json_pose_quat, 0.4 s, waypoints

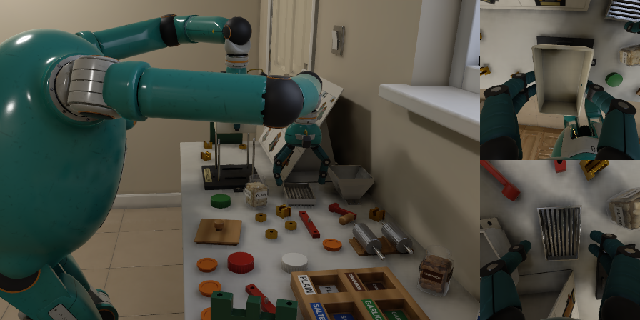R 547 -209 875, -1 0 -100, -89 45 1, 91, tips 0 -55 145, 12 54 147, -12 54 147. L 462 -9 993, 3 8 -100, -35 -93 -8, 66, tips 0 43 145, 12 -40 146, -12 -40 146. Base. Camera -103 -1102 1284, 45 84 -32, 89 -46 2
{"right": {"position": [0.547, -0.209, 0.875], "rotation": [0.004, 0.526, -0.850, -0.002], "gripper": 0.091, "thumb": [0.000, -0.055, 0.145], "index": [0.012, 0.054, 0.147], "middle": [-0.012, 0.054, 0.147]}, "left": {"position": [0.462, -0.009, 0.993], "rotation": [0.041, -0.983, 0.181, -0.007], "gripper": 0.066, "thumb": [0.000, 0.043, 0.145], "index": [0.012, -0.040, 0.146], "middle": [-0.012, -0.040, 0.146]}, "base": [0.000, 0.000, 0.000]}

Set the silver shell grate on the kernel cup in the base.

{"right": {"gripper": 0.092, "thumb": [0.000, -0.055, 0.146]}, "left": {"position": [0.462, -0.009, 0.895], "rotation": [0.039, -0.983, 0.178, -0.005], "gripper": 0.051, "thumb": [0.000, 0.009, 0.137], "index": [0.012, -0.012, 0.141], "middle": [-0.012, -0.012, 0.140]}}
